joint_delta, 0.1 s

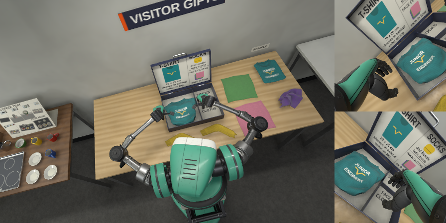R joints 82 56 -59 116 61 -84 47, 531 -176 1005, 0 0 -100, 99 12 0, 50, tips 15 14 124, 21 79 125, 4 79 125, -12 80 121, -28 81 109. L joints 103 51 -84 115 -115 77 -122, 529 117 1005, 0 0 -100, -99 15 0, 50, tips 15 -14 124, 21 -79 126, 4 -79 125, -12 -80 122, -28 -81 109. Torso joints 219. Base. Camera -155 25 2270, 48 4 -87, -21 -97 -16

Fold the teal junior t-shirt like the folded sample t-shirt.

R489496515501495494497501t500500500i500500500m500500500r500500500l500500500 L502500502501501501500501t500500500i500500500m500500500r500500500l500500500 T497 B500500500
